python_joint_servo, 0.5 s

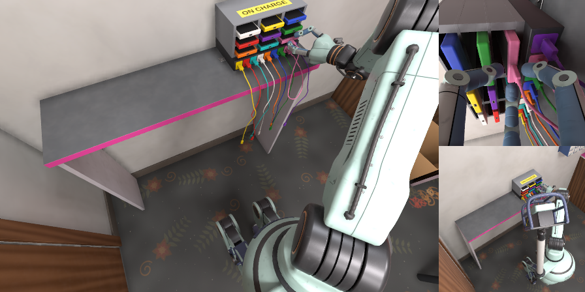R joints 51 41 93 107 71 71, 548 -365 920, 94 24 -22, -31 45 -84, 26, tips 0 -21 146, 19 12 147, -18 10 147. Torso joints 158. Base. Head -25 62. Camera 40 183 1389, 43 -20 -88, -42 -91 0
arm.servo_j([0.886, 0.721, 1.625, 1.867, 1.233, 1.238])
arm.gripper.move(0.026)
arm.move_thumb(0.000, -0.021, 0.146)
arm.move_index(0.019, 0.012, 0.147)
arm.move_middle(-0.018, 0.010, 0.147)
torso.move(0.158)
base.move(0.000, 0.000, 0.000)
head.move(-0.436, 1.081)

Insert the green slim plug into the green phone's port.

arm.servo_j([0.933, 0.666, 1.715, 1.836, 1.260, 1.211])
arm.gripper.move(0.025)
arm.move_thumb(0.000, -0.020, 0.146)
arm.move_index(0.018, 0.011, 0.147)
arm.move_middle(-0.018, 0.011, 0.147)
head.move(-0.434, 1.079)
